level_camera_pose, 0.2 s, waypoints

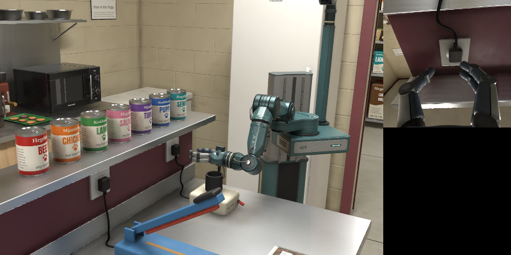R 26 526 1553, -86 -2 52, -52 -1 -86, 45, tips 0 -30 122, 10 29 123, -10 29 123. Camera 1594, 0 27 96, 100 -2 0
R506631638414498552448499414045t500500500i500500500m500500500

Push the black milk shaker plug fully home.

R504631639415499552448500415036t500505500i500495500m500495500
